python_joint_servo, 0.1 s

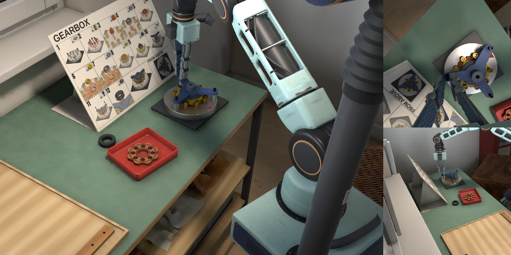R joints 2 53 -19 63 17 66 76, 652 -129 89, 0 1 -100, -99 12 0, 15. Torso joints 271. Base. Camera -346 660 903, 59 -50 -63, -62 -78 4
arm.servo_j([0.034, 0.920, -0.338, 1.105, 0.300, 1.160, 1.326])
arm.gripper.move(0.015)
torso.move(0.271)
base.move(0.000, 0.000, 0.000)

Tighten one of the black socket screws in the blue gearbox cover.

arm.servo_j([0.088, 0.911, -0.234, 1.099, 0.210, 1.155, 0.875])
